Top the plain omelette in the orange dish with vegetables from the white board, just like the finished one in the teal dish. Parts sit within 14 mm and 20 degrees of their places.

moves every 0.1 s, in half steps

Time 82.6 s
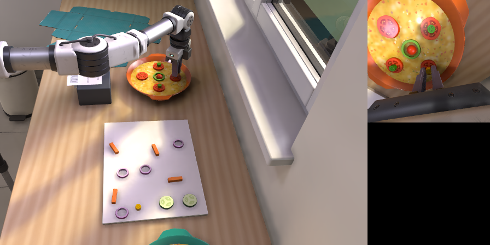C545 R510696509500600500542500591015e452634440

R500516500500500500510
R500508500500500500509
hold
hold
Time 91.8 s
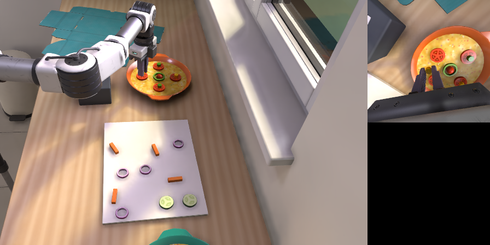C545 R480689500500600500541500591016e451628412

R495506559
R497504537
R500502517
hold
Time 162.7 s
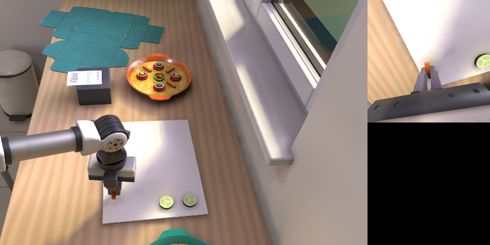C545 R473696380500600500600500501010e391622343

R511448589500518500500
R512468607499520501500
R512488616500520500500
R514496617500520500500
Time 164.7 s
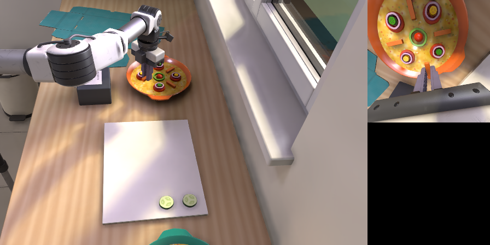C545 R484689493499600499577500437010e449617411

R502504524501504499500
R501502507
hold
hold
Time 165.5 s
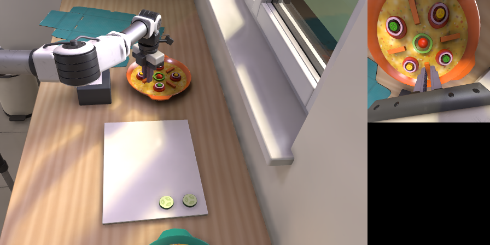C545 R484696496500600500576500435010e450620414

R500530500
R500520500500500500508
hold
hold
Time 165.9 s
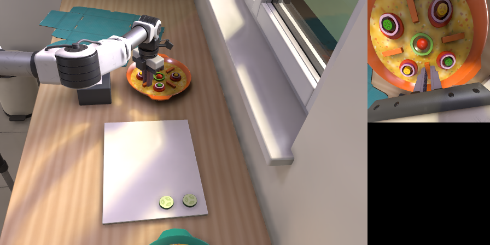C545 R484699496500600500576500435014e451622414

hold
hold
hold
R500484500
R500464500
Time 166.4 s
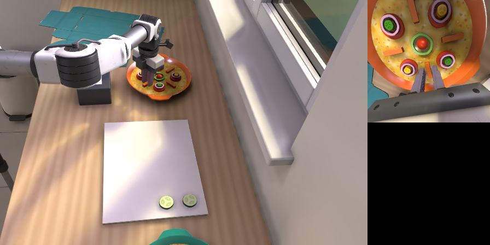C545 R484697496500600500576500435018e451622414

R494430497
R489404494500500500540
R476390487500500500540
R460392481500500500540
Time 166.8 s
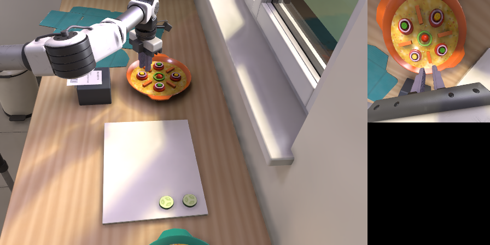C545 R481678494500600500576500435018e448613411

R447404471500500500540
R439418468499500501540e477466455
R449442472500500503540e488498461
R464464479500500503540e494508472
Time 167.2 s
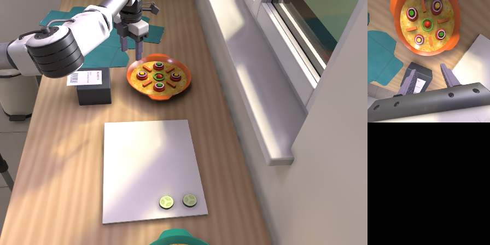C545 R470663488500600500576500435061e444605402

R483486489499500501540
R493496496500500500540
R499500501500500500528
hold
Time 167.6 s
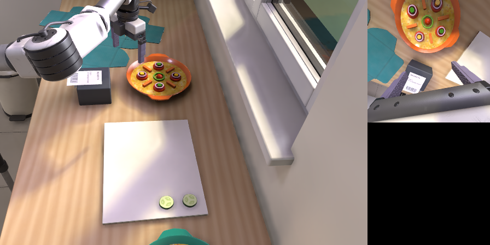C545 R469662487500600500576500435110e443606400

hold
hold
hold
hold
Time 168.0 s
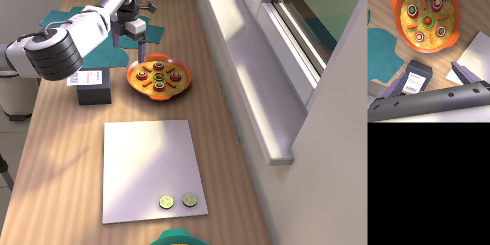C545 R469662487500600500576500435110e443606401

hold
hold
hold
hold
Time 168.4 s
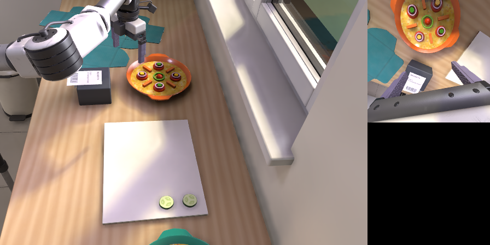C545 R469662487500600500576500435110e443606401

done
